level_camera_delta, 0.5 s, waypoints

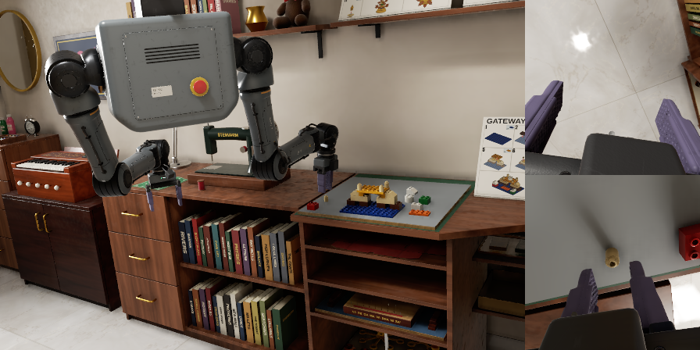R 184 542 1854, -8 99 6, -62 0 -78, 34. L -408 538 1808, 0 100 0, 93 0 36, 94. Base. Camera 1367, -2 25 97, 100 9 0

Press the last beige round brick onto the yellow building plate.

R497506502493500491500 L500500500 B500500500
